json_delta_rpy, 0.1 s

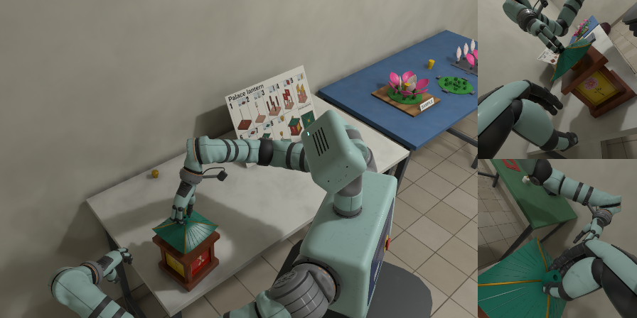R 468 86 233, -1 -1 -100, 12 99 -2, 15, tips 12 27 105, 19 55 106, 3 54 104. L 544 283 179, 2 -34 -94, -6 94 -34, 40, tips 13 -13 104, 18 -65 105, 4 -66 105. Base. Camera -27 749 1167, 34 -68 -66, -89 -46 2

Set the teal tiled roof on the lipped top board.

{"right": {"position": {"x": -0.3, "y": 0.1, "z": -7.7}, "grip": 0.01}}
